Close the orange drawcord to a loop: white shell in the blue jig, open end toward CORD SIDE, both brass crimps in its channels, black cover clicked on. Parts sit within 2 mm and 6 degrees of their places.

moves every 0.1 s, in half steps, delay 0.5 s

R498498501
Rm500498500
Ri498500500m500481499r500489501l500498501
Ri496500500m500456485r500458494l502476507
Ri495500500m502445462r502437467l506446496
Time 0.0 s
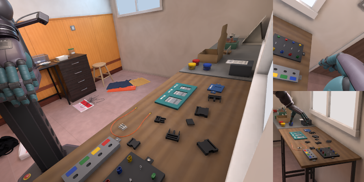C527 R426533332500600500550500414096t515488623i521606624m504606625r487607622l472604602e343431386

Rm502459456r503450448l507439468
Ri498500500m502483469l505462455
Rl501489465
Rm500499494l500500486
Rt500501500i500499500m500500496r500500495l500501494
R503504503500496500500t500512501i500489501
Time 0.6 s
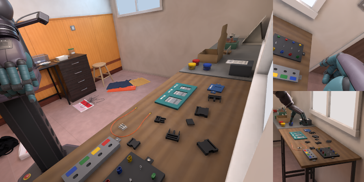C527 R426533332500600500550500414076t515488623i517605624m505552599r488550602l476562605e343431386

R512510509500492500500t500514501i500488501
R533526523500476500500t500513499i500485495
R559546541500458500500t500511493i500486488
R580568557500436500500t500513485i500487484
R594582565501416498500t501511485i501490488
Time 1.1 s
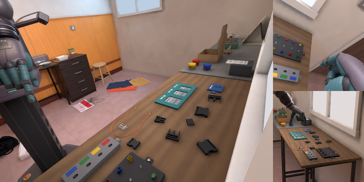C527 R426533332500600500550500414070t515489623i516604624m506544575r490540568l478539561e343431386

R598590568501404498500t501511489i501491494
R596592565501398498500i501496497m500500499l500500499
R591592562501396498500t501517494i502486495m500500497r500500498l501500498
R588588559502396499500t500504499i501495499m500500499r500501499l500500499
R584588556503398497500t501510497i502489497m500500498r500501498l500501498
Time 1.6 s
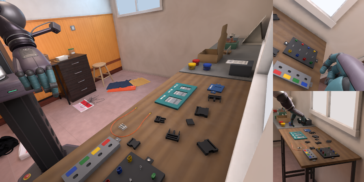C527 R436541339499600500571501430034t516513614i516579611m506544575r490540566l478539560e349433383

R582590551503400497500t500495501i500502502m500500501r500500501l500500501e538692320
R576602547503402495500t500495502i499506503m500500502e548714360
R569618545503404497500i498508503m500500502e558732400
R554624537503414497500e556720438
R534612526501432498500t500499500e547682471
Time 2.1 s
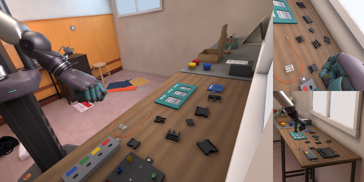C527 R456561353497600499600502496012t517527605i518566605m506544573r490540565l479539559e361448354

R517586515501454498500e531626492
R504554507501474498500e520572501
R499530502501488498500e510534503
Re504516501
hold
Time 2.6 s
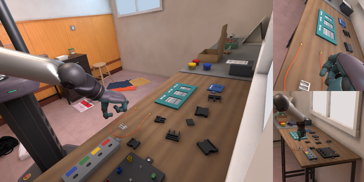C527 R471584362499600500580501560019t517523607i517571608m506544574r490540566l479539560e372491326

hold
hold
hold
hold
hold
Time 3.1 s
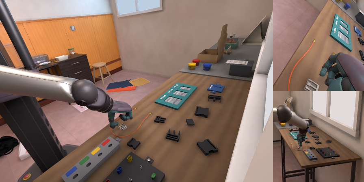C527 R473594363500600500570500572019t517523606i517571608m506544574r490540566l479539560e376508325

R496496501
hold
R496496501
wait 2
R502512501
R504526499
R506540500
R504542499500502500500
R500532500
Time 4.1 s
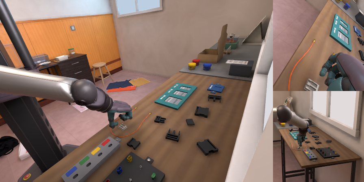C527 R472594363500600500570500572019t517523606i517571608m506544574r490540566l479539560e376508325

R498518499
R498508501
hold
hold
R498496501t500505500i500496501
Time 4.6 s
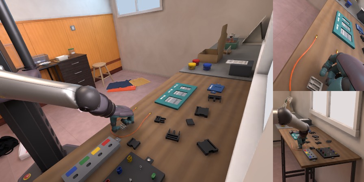C527 R474600363500600500570500571019t517523606i517571608m506544574r490540566l479539560e377512326

R496490501
R496490501i500496501
Ri501495500
Rt501501500i501495500
Rt501502500i501495500
Rt500503500i500495500
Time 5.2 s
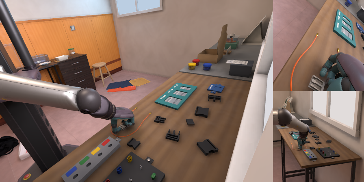C527 R474602363500600500570500571016t517525606i517569607m506544574r490540566l479539560e378513326

Rt500502500i500499500
Rt500501499i500498498r500500499
Rt500502498i501496497m500500497r500500498l500501498
R498494499r500500497l501500497
R498486499t500504498i501494498m500500497r500500497l501500497
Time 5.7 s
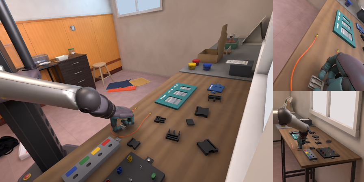C527 R474601363500600500570500571009t518529606i518562608m506544574r490540566l479539560e378512326

R494462490500498500500t500505498m500500497r500500497l500500498
R488440474500496500500i501493498m500500497r500500497l500500498
R477424438500492500500t500506498i501492497m500500497r500500497l500500498
R466422404500488500500
R462444395500488500500t500506497i501492496m500500497r500501497l501501498
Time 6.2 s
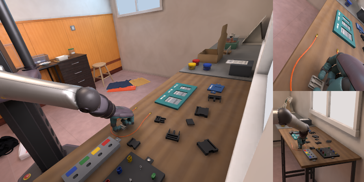C527 R474600363500600500570500571009t518529606i518562608m506544571r490540564l479539557e378512326

R467466406500490500500
R476492442t500507496m500500497l500501498
R487504470
Rm500501498r499501499l500501499
hold
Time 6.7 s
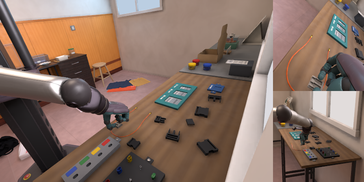C527 R470588352500600500567500574008t518530607i518562608m506544567r491540560l479539554e373507323

hold
Rr500501499l500501499
hold
hold
B500502500
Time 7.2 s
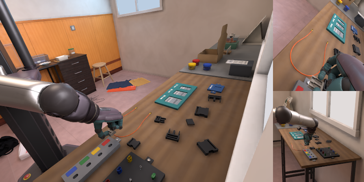C527 R467587342500600500564500577008t518530607i518562609m506544564r490541557l479541552e368508319

B500506500
B500513500
B500521500
B499529500
B499536500
B499542500
B499547500
B499553500
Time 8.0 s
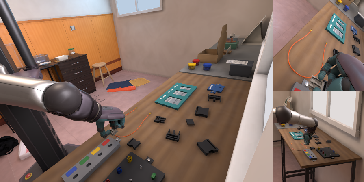C527 R469587343500600500564500577009t518530607i518562609m506545563r490542556l478542551e370508321

B499558500
B499563501
B499567501
B499570500
B499572500
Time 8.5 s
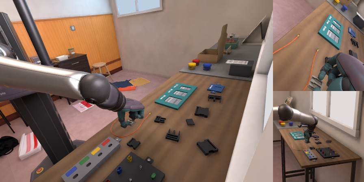C527 R487587354500600500564500577009t518530607i518562609m506545563r490542556l478542551e386508330

B499574500
B498576501
B498576500
B498576500
B499575500
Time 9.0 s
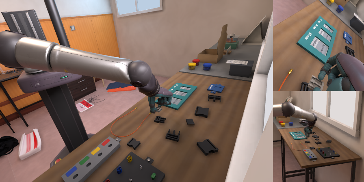C527 R516587372500600500564500577009t518530607i518562609m506545563r490542556l478542551e414508347

B499573500
B499570500
B499567500
B499563501
B499559501
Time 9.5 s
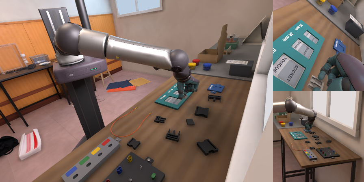C527 R549587392500600500564500577009t518530607i518562609m506545563r490542556l478542551e446508368

B499554500
B499548500
B499542500
B499536500
B499529500
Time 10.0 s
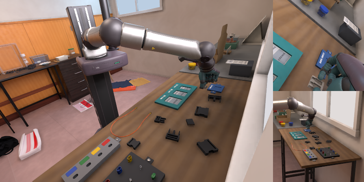C527 R578587410499600500564500577009t518530607i518562609m506545563r490542556l478542551e477508386

B500522500
B500515500
hold
hold
hold
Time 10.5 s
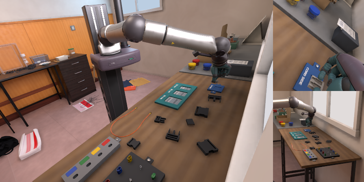C527 R597587422499600500564500577009t518530607i518562609m506545563r490542556l478542551e497507398

hold
hold
hold
hold
hold
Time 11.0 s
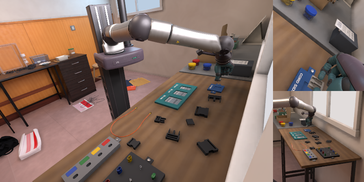C527 R602587424500600500564500577009t518530607i518562609m506545563r490542556l478542551e503507402

R502510501
R506526500
R508546500
R510556501
R506548502
R502532501
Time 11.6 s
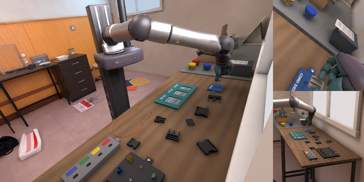C527 R602587424500600500564500577009t518530607i518562609m506545563r490542556l478542551e503508402

R498514499
hold
hold
hold
R496498501500498500500
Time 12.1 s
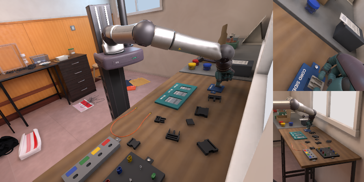C527 R604596424499600500564500577009t518530607i518562609m506545563r490542556l478542551e506513403

R492498498
R492500498499498498500
R492500498499498498500
R496502499
R496502501
hold
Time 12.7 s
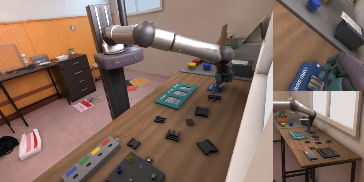C527 R604597424499600500564500577009t518530607i518562609m506545563r490542556l478542551e506515404

R495502503
R496502501
R498504501
R498504499501500502500
hold
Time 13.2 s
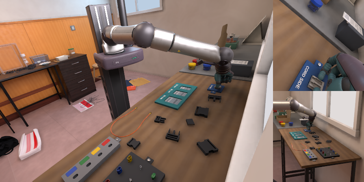C527 R603598424500600499563500578009t518530607i518562609m506545563r490542556l478542551e506515403

hold
R498500501
hold
Rt499507495i501492497m500500499r500501499
hold
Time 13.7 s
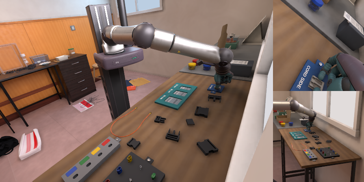C527 R603599424500600500563500578009t518530607i518562609m506545563r490542556l478542551e506516403

hold
Rt500504498i501496499
Rt501500500i500499500m500500501
Rt500498500i500502500r500499500
Rt500495501i500504500
Rt499495500i499505500
Rt499498500
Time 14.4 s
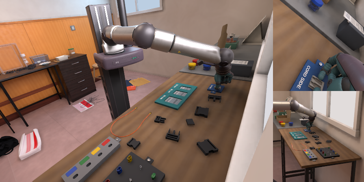C527 R603599424499600500563500578008t517530607i518562609m506545562r490543556l478542551e506516403

Rt500500499i499503500
hold
R498494499i500502500
R498488499
R487470494500504500500m500500501r500500501l500500501
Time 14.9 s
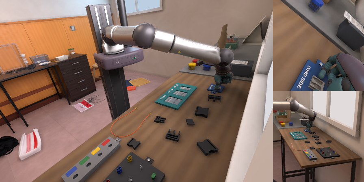C527 R603599424499600500563500578015t517525607i517566608m506545563r490542556l478542551e506516403

R466448487500512500500m500499505r500499504l500498504
R433434472500526500500i500499500m500500506r500499507l500499503
R397432458501540498500m500500506r500499506l501498505e381410451
R368444446500552500500m500500506l500500503e352398456
R353458440500560500500r500500502l500500502
R345472438500566500500t500501500m500499503r500500502l500500502
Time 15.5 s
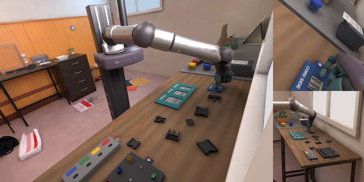C527 R602597424499600500564500577016t517526607i517569608m506545564r490542556l478542551e506515403

R345482438500570500500
R343490437500574500500r500500502
R343494435500576500500l500499501
R343498435500576500500
R345500436500574500500
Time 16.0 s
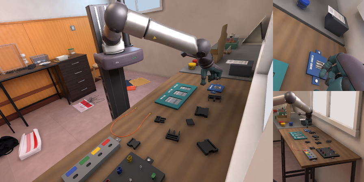C527 R580585413500600500585500553015t517526607i517568608m506544573r490541564l478540557e482496395

R345502436499572502500l501500501
R345504436499570502500
R345510436499566502500
R347516436500562500500
R362522442500552500500
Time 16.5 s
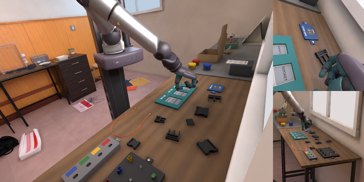C527 R547583399500600500600500502014t517527607i517568608m506543574r490540566l478539559e458472401

R388528453500540500500
R425530470499526502500
R459528483499514502500
R481518493
hold
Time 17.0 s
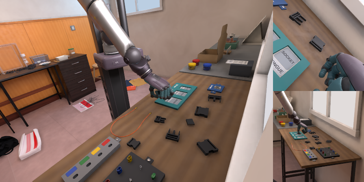C527 R515586386500600500589500454014t517527607i517568608m506543574r490541566l479539560e448459411

R498502501
hold
hold
hold
hold
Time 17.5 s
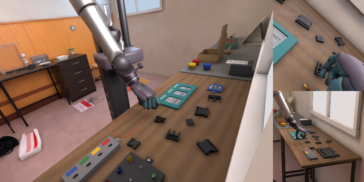C527 R503591380500600501581500441014t517527607i517568608m506543574r490541566l479539560e442461411

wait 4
R505516505500504500500t500501500i500498499
R508532508500508500500t500504499i501496498m500500499r500500499l500500499
R510550509500512500500t500501499i500498499m500501500r499500500l500499500
R505554505498512499500t500503499i500497499m500500499r500500499l500500499
R501542502t500502501i500498501m500500501r500500501l500500501
R499526502t500501500i500499500r500499500l500501500
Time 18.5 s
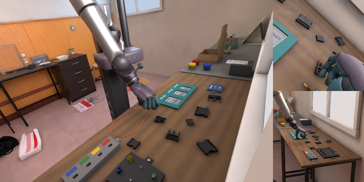C527 R502591380500600500581501441014t517527607i517568608m506543574r490541566l479539560e442461410

R499510502500502500500t500501501i500499501r500500501l500500501
Rt500501499i500498499m500501500r500500499l500500499
Rt500499500i500500501r500501500l500499500
Rt500502499i500497499m500500499r500500499l500500499
Rt500499500i500500501m500500501r500500501l500500501
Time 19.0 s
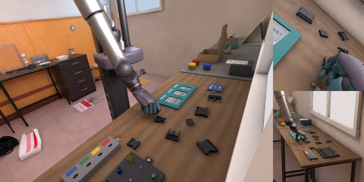C527 R504600381500600500577500436008t517530606i518564607m506543573r490540566l479539559e450466405

Rt500500501m500500501
Rt500504501i500495501
hold
Ri501494500
Rt500503500i501494500
Ri501494499
Rt500497499i500499499l501500499
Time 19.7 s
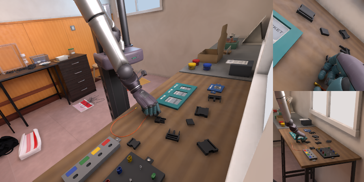C527 R504601381500600500576500435007t517531606i518563608m506544574r490540566l478539560e451467404

Rt500500498i500497498m500500499r500500499
Rt501503498i501496498m500500497r500500497l501500497
R499496502t501505498
R499492502i501496498m500500497r500500497l500500497
R507482504500502500500t501506498i501494497m500500497r500500497l500500497
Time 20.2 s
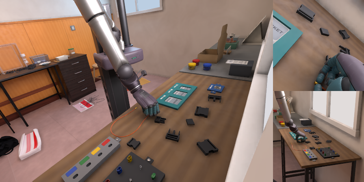C527 R504601381500600500576500435000t517536607i519553608m506544574r490540567l478539560e451467404

R521470508500506500500m500500497r500500497
R549460517500518500500m500500497r500500497l501501498
R582456533500534500500t500507497i500494496m500500497r500500497l501501498
R606458543499548502500m500500497l500501498
R616466552498558501500m500500497r500501497l500500498
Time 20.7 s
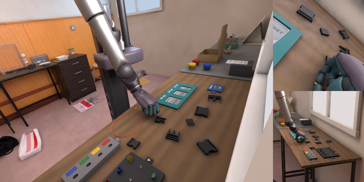C527 R504601381500600500576500435000t518536606i520552608m506544571r490540563l479539556e451467404

R614472553498560501500
R603480555498560499500m500501498l500501499e669484620
R594486552498558499500m500501498r499501499e642494619
R588488551498556499500e615504610
R585490552498556499500e584510581
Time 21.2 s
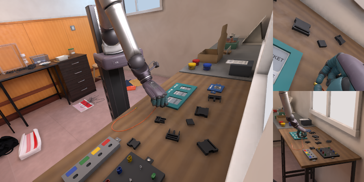C527 R518593386500600501562501421000t518536607i519552608m506544566r491540559l479540553e470458412

R584492556500558500500r500502499l500501499e552518537
R583494560502564501500e538528506
R593496571502574501500e547544502
R606496584502584501500
R615496597502592501500
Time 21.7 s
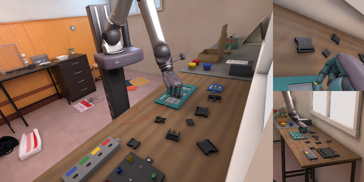C527 R539590397500600499524499403000t518536607i519552608m506545563r490542557l478541552e504454436

R616496602502592501500
R615496603502574501500
R616498602502550501500
R616496600500526500500
R617498598e563582565
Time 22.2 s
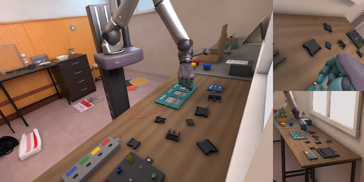C527 R560588410500600499474499404000t518536607i519552608m506545563r490543556l478542551e516461441

R615498595e559586572
R611500588e553592574
R585502552
R552504508
R501508449
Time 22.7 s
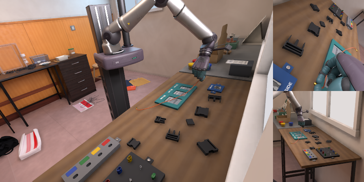C527 R584588432499600500436499423000t518536607i519552608m506545563r490543556l478542551e531478449

R468514411
R465526399
R484534413
R507534442
R518526463500500500500
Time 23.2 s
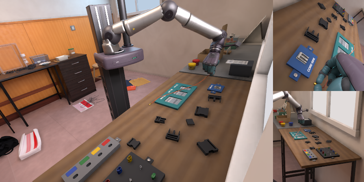C527 R603589444499600500436499424000t518536607i519552608m506545563r490543556l478542551e541495461

R517514482
R513506491
hold
hold
hold
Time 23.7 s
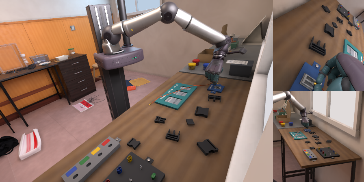C527 R600595426499600500436500423000t518536607i519552608m506545563r490543556l478542551e540497452

hold
hold
hold
R496498499
hold
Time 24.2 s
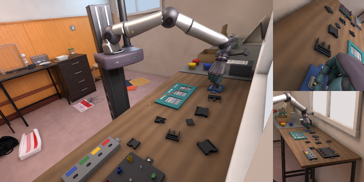C527 R603596425499600500436500423000t518536607i519552608m506545563r490543556l478542551e541503452

hold
R496496501
hold
hold
hold
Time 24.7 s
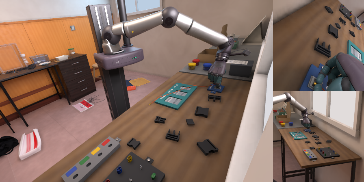C527 R603596425499600500436500423000t518536607i519552608m506545563r490543556l478542551e541503452

hold
hold
hold
hold
Rt500507495i501494497
